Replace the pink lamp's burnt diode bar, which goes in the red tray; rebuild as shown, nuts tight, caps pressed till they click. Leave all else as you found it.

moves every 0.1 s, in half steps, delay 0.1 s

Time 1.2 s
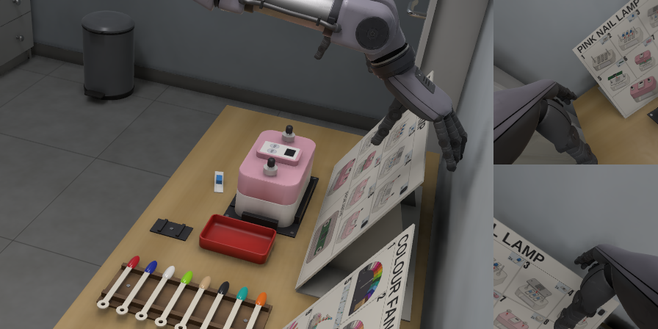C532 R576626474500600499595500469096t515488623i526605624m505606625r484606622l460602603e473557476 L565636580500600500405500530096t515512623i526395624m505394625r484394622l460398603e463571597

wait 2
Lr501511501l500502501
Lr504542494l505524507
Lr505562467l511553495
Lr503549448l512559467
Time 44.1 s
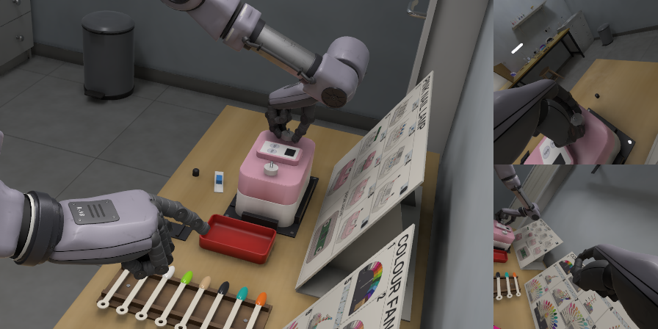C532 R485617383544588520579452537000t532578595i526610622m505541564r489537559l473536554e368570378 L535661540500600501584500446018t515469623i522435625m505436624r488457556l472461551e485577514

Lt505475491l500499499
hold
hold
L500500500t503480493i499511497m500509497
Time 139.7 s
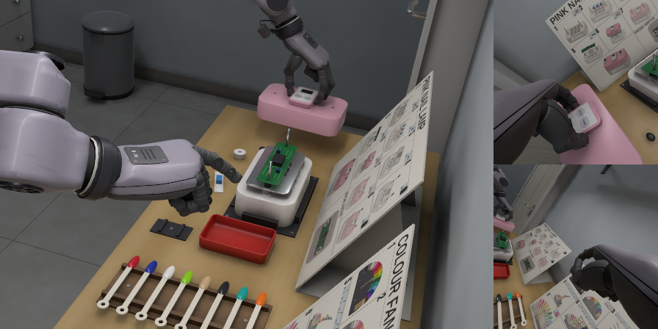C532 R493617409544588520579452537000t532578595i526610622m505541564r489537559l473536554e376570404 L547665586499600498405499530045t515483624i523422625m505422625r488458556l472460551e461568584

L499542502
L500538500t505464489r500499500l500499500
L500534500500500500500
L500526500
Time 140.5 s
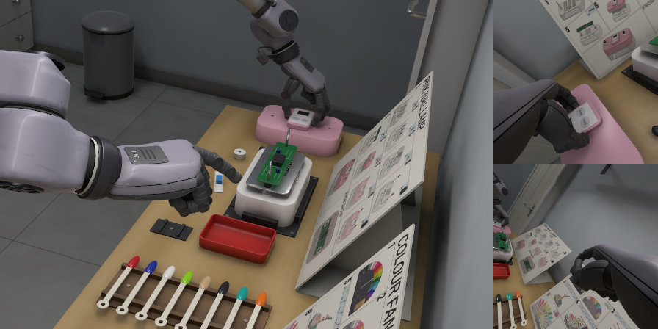C532 R493617409544588520579452537000t532578595i526610622m505541564r489537559l473536554e376570404 L547675586499600499404499530045t516483624i523422625m505422625r488457556l472460551e468572577

Lt501490499i500505500m500505499
Lt500501500i500499500m500499500
hold
Li500499500m500499500
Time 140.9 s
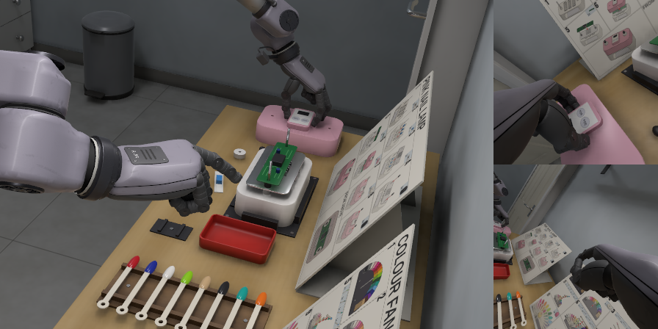C532 R493617409544588520579452537000t532578595i526610622m505541564r489537559l473536554e376570404 L547676586499600499405499530050t516486624i523421625m505421625r488457556l472460551e468572577

Lt500500499i500499500m500499500
Lt500502500i500497500m500497500
Lt500507500i501493500m500492501r500501503l500501502
Lt500508500i501490500m500489501r500501505l500501504
Lt500504500i501490500m500489501r500501505l500501504
L500500500i500498500m500491500r500501505l500501505
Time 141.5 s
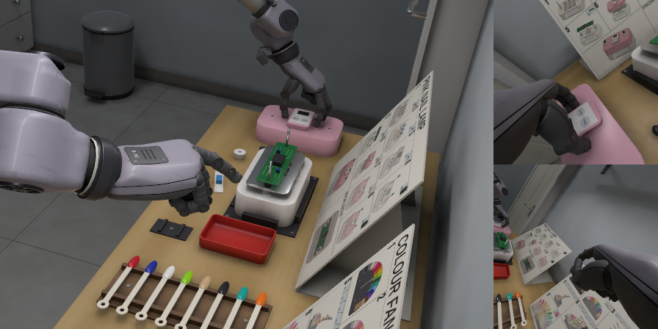C532 R493617409544588520579452537000t532578595i526610622m505541564r489537559l473536554e376570404 L547675586499600499404500530066t515493624i524410625m505413625r488458560l472461555e468572577

L500490500i500503500r500501504
L498476499i500505500r500501504l500501503
L497456490t500499500m500503500l500501502
L493444475i500502500m500506500
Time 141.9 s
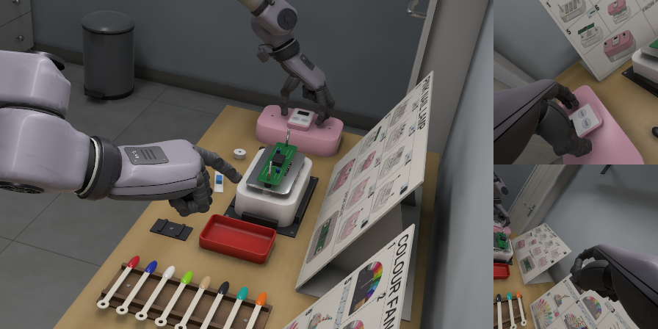C532 R493617409544588520579452537000t532578595i526610622m505541564r489537559l473536554e376570404 L547672586499600499404499530067t515493624i524414625m505407625r489459565l473462558e464571580

L484448447m500507500
L477460422
L474466403
L472466399501502498500
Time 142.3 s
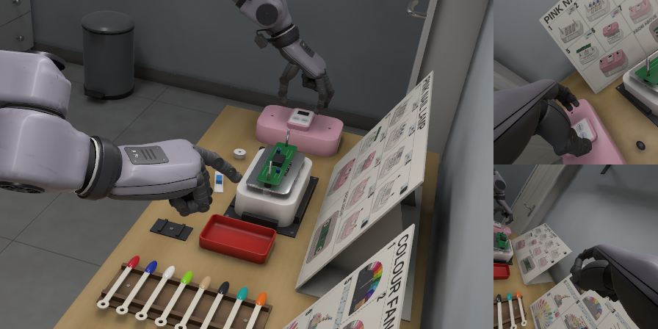C532 R493617409544588520579452537000t532578595i526610622m505541564r489537559l473536554e376570404 L543661573499600499405499530062t516492624i524415625m505415625r489459566l473462559e450571580

L472466399
L471468396
L473472394
L471478393
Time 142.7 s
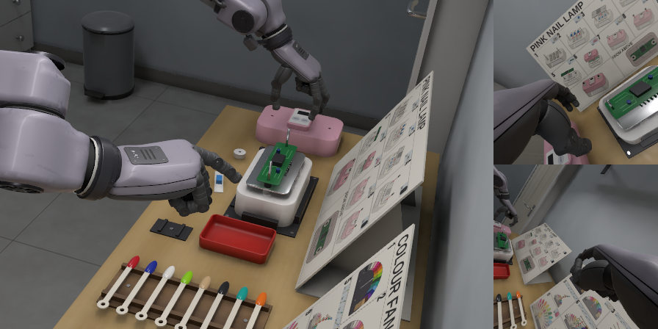C532 R493617409544588520579452537000t532578595i526610622m505541564r489537559l473536554e376570404 L536653548500600500405500530062t516492624i524415625m505415625r489459566l473462559e439576568

L470486397
L474492403
L480506419
L485520442501502498500
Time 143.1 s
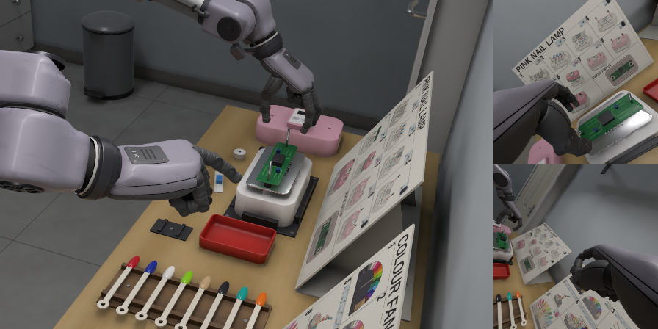C532 R493617408544588520579452537000t532578595i526610622m505541564r489537559l473536554e376570404 L531652527500600500405500530062t516492624i524415625m505415625r489459566l473462559e431581547

L491526471
L495528487
L500520497
L500510500
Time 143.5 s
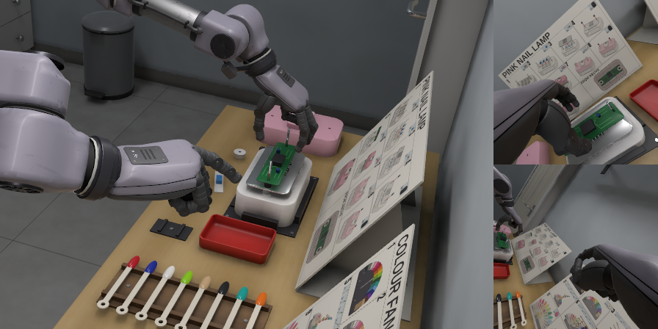C532 R493617409544588520579452537000t532578595i526610622m505541564r489537559l473536554e376570404 L529657523500600501405500531062t516492624i524415625m505415625r489459566l473462559e431582542

L502506501
hold
L500502500
hold
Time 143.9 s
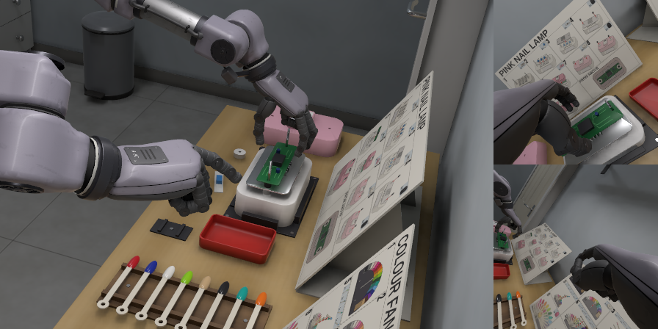C532 R493617409544588520579452537000t532578595i526610622m505541564r489537559l473536554e376570404 L529658523500600500405500531062t516492624i524415625m505415625r489459566l473462559e432582542

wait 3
L499514502t499497500i500504500m500503500
L499528502500498500500t499493500i499507500m500507500
L500534500t500490500i499510500m500510500
L501532498t500489500i499510500m500511500
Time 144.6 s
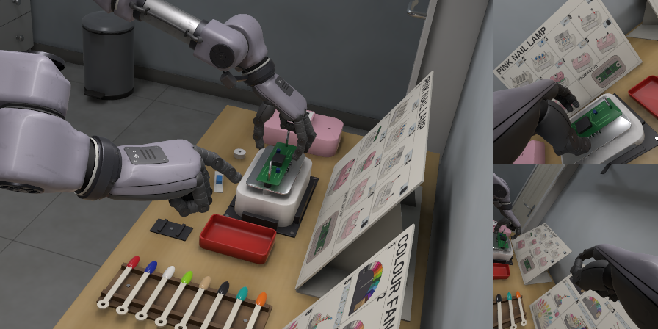C532 R493617409544588520579452537000t532578595i526610622m505541564r489537559l473536554e376570404 L529663523500600500405500530049t515486624i523422625m505422625r489459566l473462559e433582541

L502518501t500497500i500501500m500503500
L499506502t501492499i500504499m500504499r500500499l500500499
Lt500501500i500502500m500501500r500501500l500500501
Lt500498500i500504500m500504500l500500501
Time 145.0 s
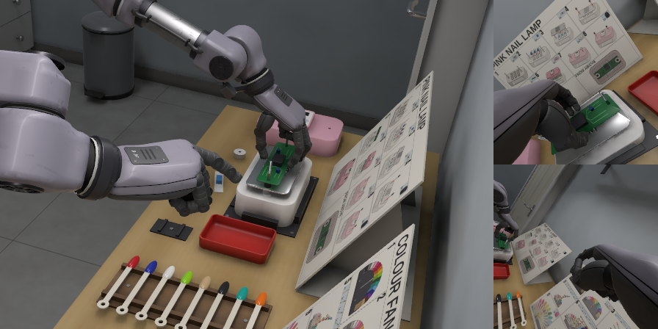C532 R493617409544588520579452537000t532578595i526610622m505541564r489537559l473536554e376570404 L529665523500600500405500530035t515478624i523428625m505428625r489460565l473462559e434583541

Lt500498500i500500501m500501500r500500501
Lt501483497i499507499m500507498r500500498l500500498
Lt500499500i500501500m500501500r500500501l500500499
Lt500501501i500502500m500502501r500500501
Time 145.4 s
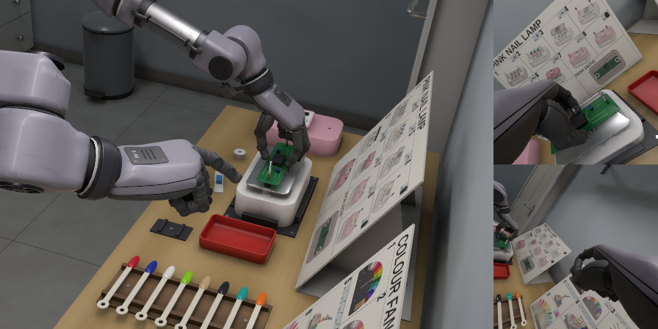C532 R493617409544588520579452537000t532578595i526610622m505541564r489537559l473536554e376570404 L529665523500600500405500530023t516470623i522431625m505432624r489460565l473462559e434583541

Lt499505501i500499500m500503501l500500501
Lm500508500
Lt500501500m500504500
Lt500497500i500501500m500501500
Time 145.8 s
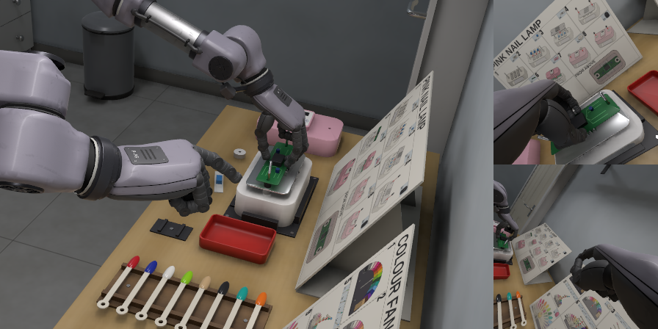C532 R493617409544588520579452537000t532578595i526610622m505541564r489537559l473536554e376570404 L529665523500600500405500530027t515475624i523430625m505436625r489460566l473462560e434583541

Lt501488498i500506499m500503498r500500498l500500498
L500500500t502481495i499509498m500507497r500500497
Lt502482494i499509498m500509496r500500497l500500497
Lt501483494i499508498m500512495r500500497
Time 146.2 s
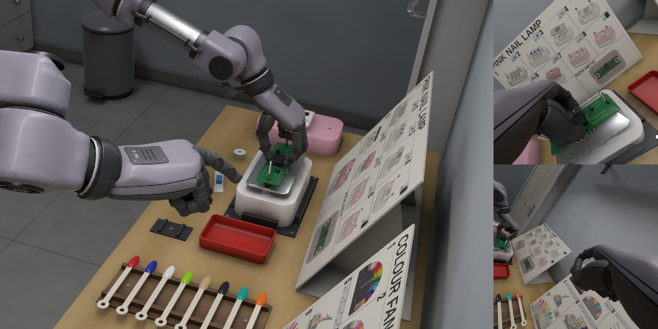C532 R493617409544588520579452537000t532578595i526610622m505541564r489537559l473536554e376570404 L529665523500600501405500530017t515468623i522435624m505436625r489460564l473462558e434583541

L500492500t501484495r500500497l500500498
L500484500r500500497l500500498
L500476500r500500497l500500498
L500466500m500511496r500499497l500500498
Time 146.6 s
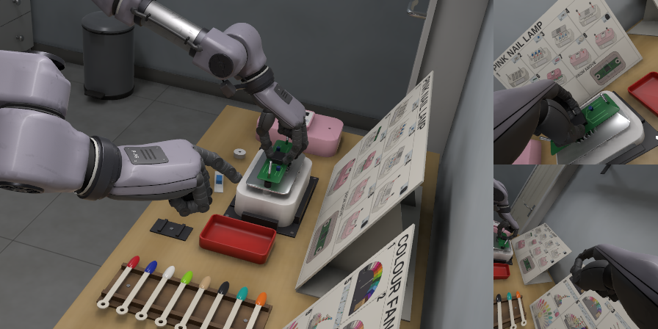C532 R493617409544588520579452537000t532578595i526610622m505541564r489537559l473536554e376570404 L529662523500600500405500530017t515468623i522436624m505437625r489460560l473462555e433582541

L500456500
L500452500r500499498l500499498
L500460500
L500476500
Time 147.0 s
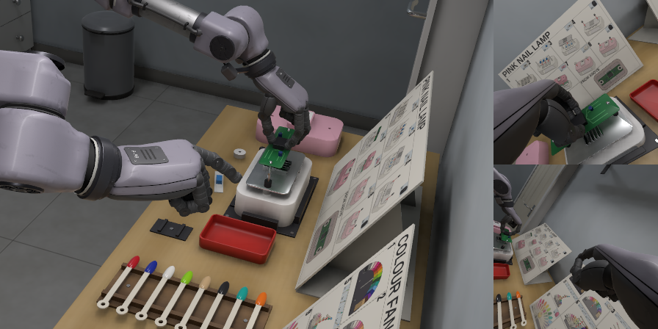C532 R493617409544588520579452537000t532578595i526610622m505541564r489537559l473536554e376570404 L529654523500600501405500530017t515468623i522436624m505437625r488459557l473462553e430581542

L500488500r500499499l500499499
hold
hold
hold
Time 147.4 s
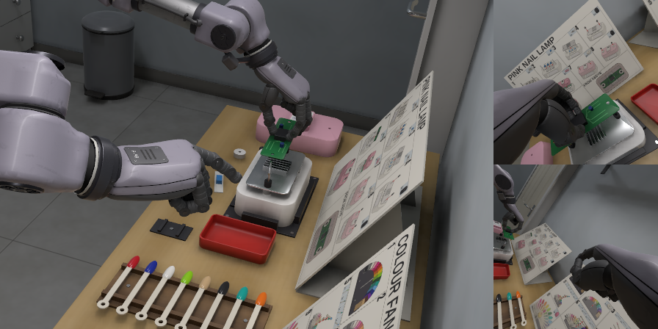C532 R493617409544588520579452537000t532578595i526610622m505541564r489537559l473536554e376570404 L529651523500600500405500530017t515468623i522436624m505437625r488458556l472461552e430581542

hold
L500490503
L499482509
L491484526
L485494546
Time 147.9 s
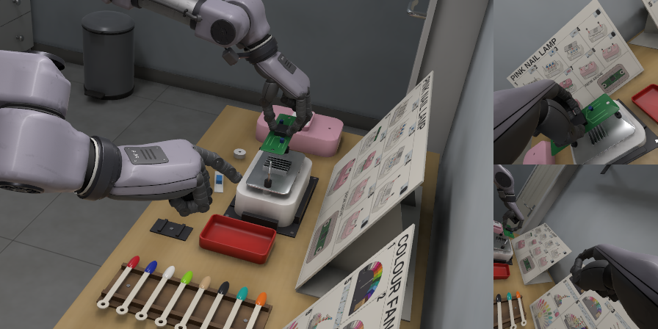C532 R493617408544588520579452537000t532578595i526610622m505541564r489537559l473536554e376570404 L528648527500600501405500530017t515468623i522436624m505437625r488458556l472461552e428580546

L479508571
L474522587
L470532594
L468538595
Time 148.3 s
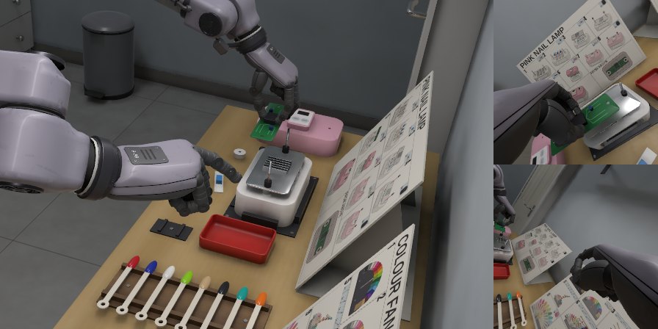C532 R493617409544588521579452537000t532578595i526610622m505541564r489537559l473536554e376569404 L522654546500600500405500530017t515468623i522436624m505437625r488458556l472461551e427574564

L468540595501502498500
L471540595
L471542595
L470542597
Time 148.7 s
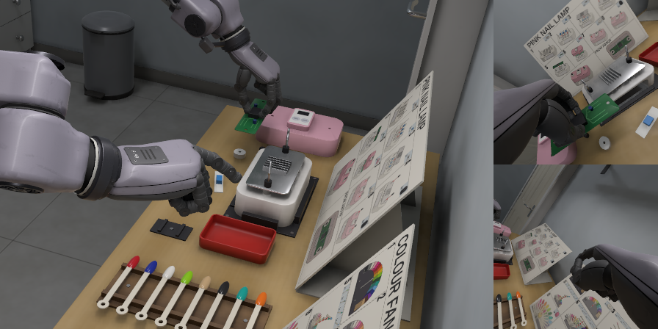C532 R493617409544588521579452537000t532578595i526610622m505541564r489537559l473536554e376569404 L516663566501600501405501531017t515468623i522436624m505437625r488458556l472461551e428566579

L468542595
L470544589
L477540572
L484536553
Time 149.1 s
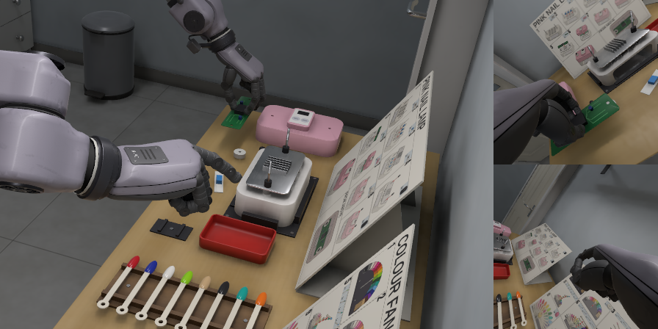C532 R493617409544588520579452537000t532578595i526610622m505541564r489537559l473536554e376570404 L510671583501600501405501531017t515468623i522436624m505437625r488458556l472461551e433562586

L486536544
L485538541
L489542532
L494548523
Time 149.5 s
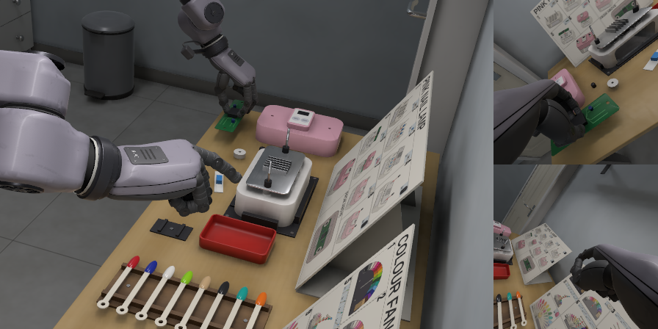C532 R493617409544588520579452537000t532578595i526610622m505541564r489537559l473536554e376570404 L507679591501600501405501531017t515468623i522436624m505437625r488458556l472461551e442563589

L498544513500502500500
L499530504
L498518499
hold
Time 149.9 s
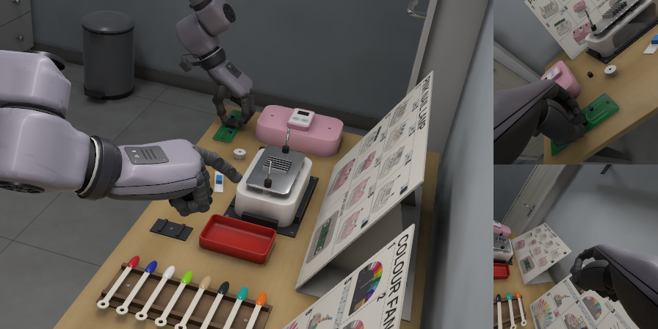C532 R493617409544588520579452537000t532578595i526610622m505541564r489537559l473536554e376570404 L507686592501600501405501532016t515468623i522436624m505437625r488458556l472461551e450567586

hold
L500502500
hold
Lt502485496i500506499r500499500l500499499
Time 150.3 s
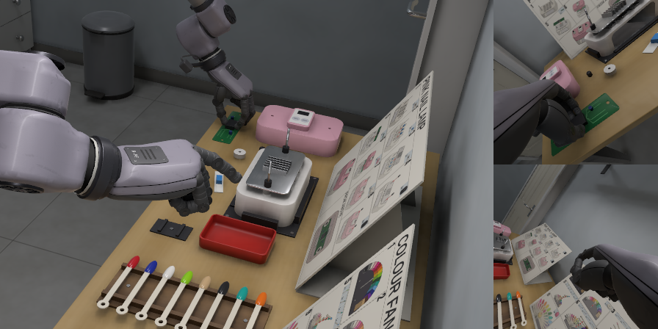C532 R493617409544588520579452537000t532578595i526610622m505541564r489537559l473536554e376570404 L507686593501600501405501532017t515468623i522436624m505437625r488457556l472460551e450567585

Lt501493498i500503499m500505498
Lt499500500i500500499m500499500r500501500l500501500
Lt500501500i500499500r500501500l500501501
Li500499500m500499500
Lt500501500i500499500m500499500
Lt500502500i500498500m500498500
Lt499504500i500498500m500497500
Lm500497500
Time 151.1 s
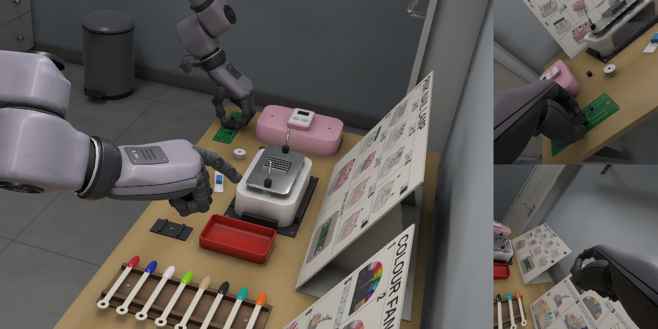C532 R493617409544588520579452537000t532578595i526610622m505541564r489537559l473536554e376570404 L507686593501600501405501532022t515470623i522433624m505434625r488458556l472461552e450567585

Lt499504500i500501500
Lm500498500
L497492500
L497480500t500500501i500501500
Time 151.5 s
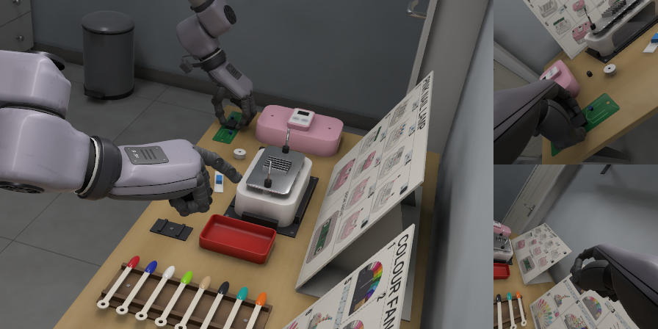C532 R493617409544588520579452537000t532578595i526610622m505541564r489537559l473536554e376570404 L507686593501600501405501532026t515474623i522434624m505431625r488458556l472461552e449566586

L502460497500502500500t500500501i500499500r500501504l500501503
L508438486500506500500t500501501i500498501r500501505l500501504
L520428462500514500500r500501505l500501505
L533432437498524499500i500498500r500501505l500501504
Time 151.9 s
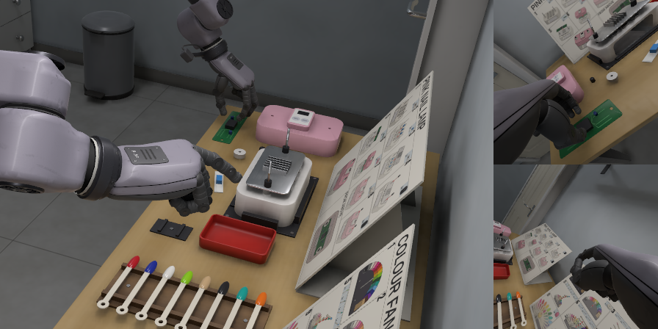C532 R493617409544588521579452537000t532578595i526610622m505541564r489537559l473536554e376569404 L508676591501600501406500535028t515475624i522432625m505431625r488459560l473462555e440560591

L541440419498532499500i500499500r500501505l500501503
L546446412500536500500l500500502
L547452408500538500500
L547454408500538500500l500500501
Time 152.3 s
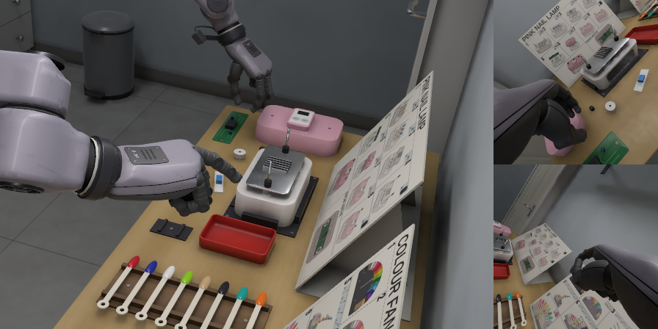C532 R493617409544588520579452537000t532578595i526610622m505541564r489537559l473536554e376570404 L518662571501600501420500560029t514475624i522431625m505431625r489460566l473462559e439560591

L545454409500538500500
L544456411497538500500
L544456411497536500500
L543460420499532502500
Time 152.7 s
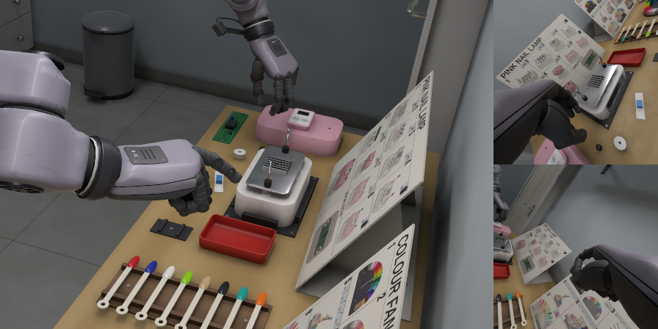C532 R493617409544588520579452537000t532578595i526610622m505541564r489537559l473536554e376570404 L527653554501600500437500578029t514475624i522431625m505431625r489460566l473463560e445565586

L535474431499528502500
L526494450499522502500
L514512471499512502500
L507522487
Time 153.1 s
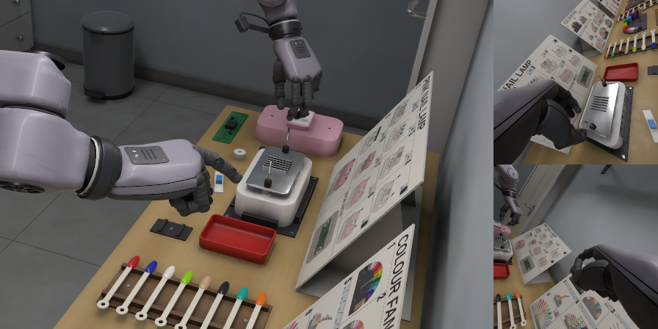C532 R493617409544588520579452537000t532578595i526610622m505541564r489537559l473536554e376570404 L534650541500600500453500588029t514475624i522431625m505431625r489460566l473463560e451572578

L502522497500502500500
L500514500
L500508500
hold
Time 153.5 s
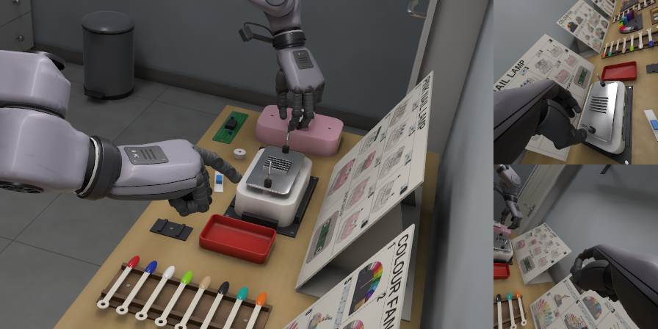C532 R493617409544588520579452537000t532578595i526610622m505541564r489537559l473536554e376570404 L534654540500600500454500589029t514475624i522431625m505431625r489460566l473463560e452574575

L500502500
hold
hold
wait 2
L500508500t501497500i500502500m500502500
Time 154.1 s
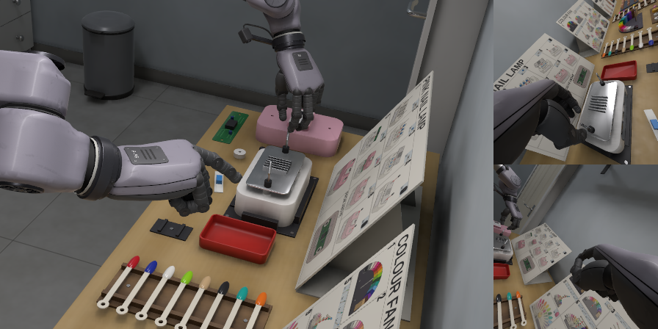C532 R493617409544588520579452537000t532578595i526610622m505541564r489537559l473536554e376570404 L534654540500600500454500589029t514475624i522431625m505431625r489460566l473463560e452574575

L500518500i500501500m500501500
L500532500t501490498i500504499m500504499r500500499l500500499
L500542500t500499500i500501500m500502500r500500501l500499500
L500546500t500494499i500503500m500503500r500500499l500500499
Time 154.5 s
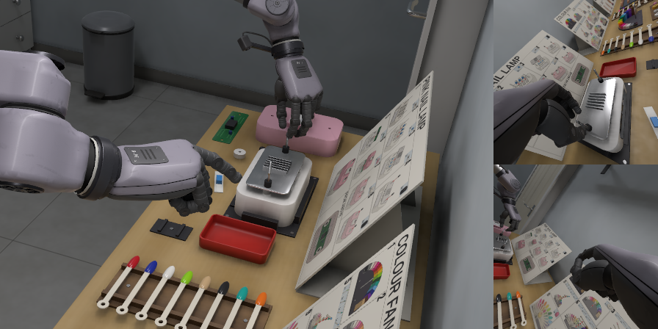C532 R493617409544588520579452537000t532578595i526610622m505541564r489537559l473536554e376570404 L534660540500600500454500589019t515469624i522434625m505434624r489460566l473462559e453576571

L500546500t500504501i500500501m500500501r500500501l500500501
L500536500
L500524500i500499500
L500512500m500499500
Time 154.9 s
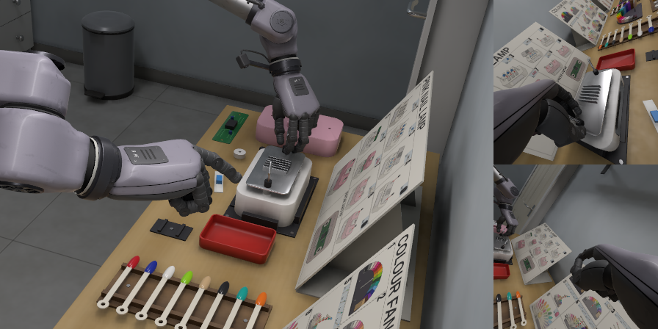C532 R493617409544588520579452537000t532578595i526610622m505541564r489537559l473536554e376570404 L534669540500600500454500589023t515472624i522434625m505434625r489460566l473462560e456578567

hold
L500500500
hold
Lt500498500i500501500m500502500
Lt500495500i500504500m500505500
Lt500495500m500505500
Lt500500499i500505500m500505500
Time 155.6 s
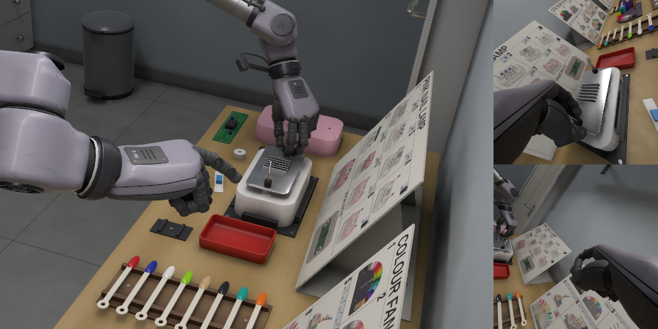C532 R493617409544588520579452537000t532578595i526610622m505541564r489537559l473536554e376570404 L534669540500600500454500589018t515470625i522437625m505438625r489460566l473462560e456579567

Lt500501500i500505500m500505500
Li500505500m500505500
Li500505500m500505500
Li500505500m500501500
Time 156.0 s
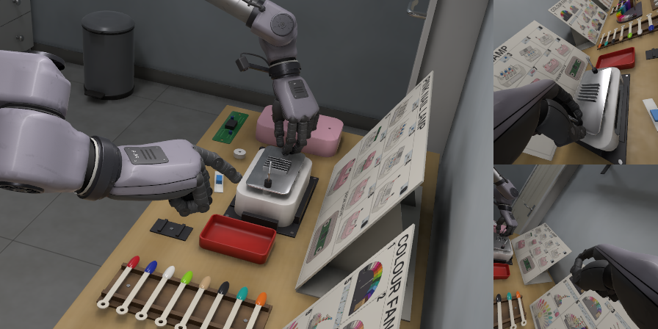C532 R493617409544588520579452537000t532578595i526610622m505541564r489537559l473536554e376570404 L534669540500600500454500589013t515471625i521442625m505443626r489460566l473462560e456579566

Li499505500
Lt500495499i500502499m500503499r500500499l500500499
Lt501490498i500503498m500505498r500500498l500500498
Lt501487496i500504497m500507497r500500497l500500497
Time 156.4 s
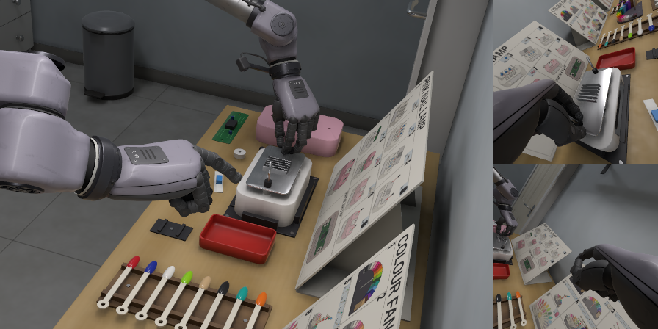C532 R493617409544588520579452537000t532578595i526610622m505541564r489537559l473536554e376570404 L534669539500600500454500589010t515469624i521445625m505443626r489460566l473462559e456579566

Lt501490497i500505498r500500497
Lm500507497r500500497l500500498
L499498502t500493498r500500497l500500498
L499492502t500494499r500500497l500500498
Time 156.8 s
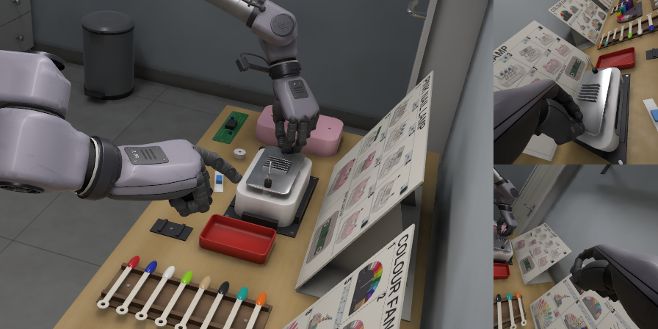C532 R493617409544588520579452537000t532578595i526610622m505541564r489537559l473536554e376570404 L534669540500600500454500589005t515465624i521445625m505444625r489460562l473462556e456579567

L499484502t500493498r500500497l500500498
L499468502t501491497r500499497l500499498
L499456502l500499498
L499444502r500499498l500499498
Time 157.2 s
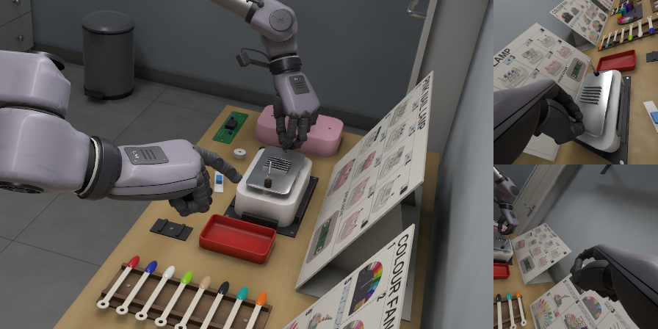C532 R493617409544588520579452537000t532578595i526610622m505541564r489537559l473536554e376570404 L534663539500600500454500589005t515465624i521445625m505444626r488459558l473462554e454577570

L499442502t500492498m500507497r500499498l500499498
L499454502
L499470502
L501486498t500492498m500505498r500499500l500499499
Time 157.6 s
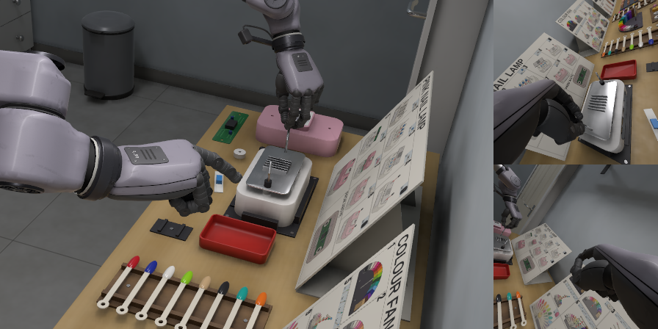C532 R493617409544588521579452537000t532578595i526610622m505541564r489537559l473536554e376570404 L534653540500600500454500589005t515466624i521446625m505445625r488458556l472461551e451573576

Lt500494498i500502499
hold
L500500500
hold
